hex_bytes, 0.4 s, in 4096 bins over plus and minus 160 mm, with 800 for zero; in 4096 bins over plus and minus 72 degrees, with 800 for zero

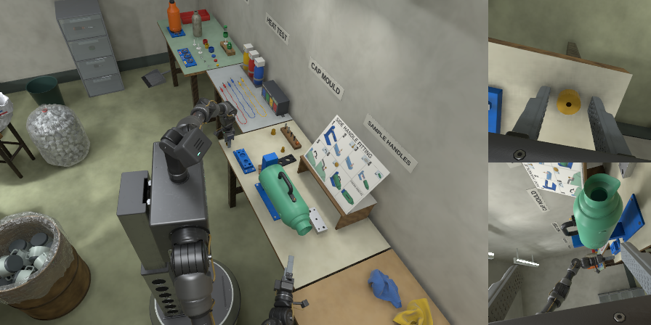R 221 1267 538, 22 0 98, 0 100 0, 110. L -63 1489 1442, 0 100 0, -39 0 92, 44. Base. Camera 1505, 2 76 65, 100 -3 0

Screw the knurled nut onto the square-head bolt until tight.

8008008008008008000008038058068077F3800E3C800800800
